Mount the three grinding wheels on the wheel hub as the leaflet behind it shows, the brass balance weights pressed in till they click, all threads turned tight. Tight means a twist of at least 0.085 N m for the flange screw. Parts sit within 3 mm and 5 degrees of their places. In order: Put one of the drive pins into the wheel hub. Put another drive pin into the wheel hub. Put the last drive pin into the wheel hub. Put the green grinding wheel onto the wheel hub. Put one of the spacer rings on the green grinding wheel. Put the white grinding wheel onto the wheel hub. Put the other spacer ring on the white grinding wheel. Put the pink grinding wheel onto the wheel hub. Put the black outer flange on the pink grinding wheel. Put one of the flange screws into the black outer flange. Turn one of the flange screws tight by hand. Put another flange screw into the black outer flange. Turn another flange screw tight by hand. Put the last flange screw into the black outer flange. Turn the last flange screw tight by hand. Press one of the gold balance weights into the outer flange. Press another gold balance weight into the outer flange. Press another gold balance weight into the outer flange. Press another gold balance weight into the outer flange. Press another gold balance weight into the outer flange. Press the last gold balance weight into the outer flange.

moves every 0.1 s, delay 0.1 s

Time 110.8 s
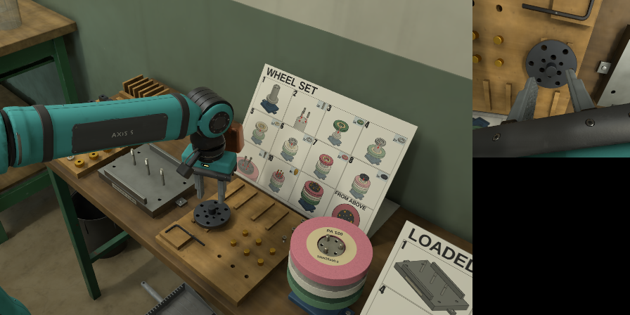C538 R486687445500600500405500532040

hold
hold
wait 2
R500503499
R500508500
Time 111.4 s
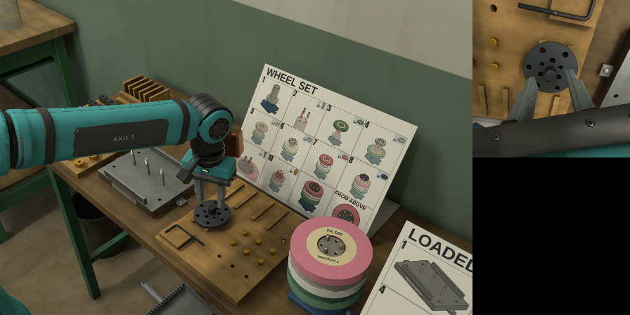C538 R486689445500600500405500532040

R500513500
R500516500
R500515499
R500512499
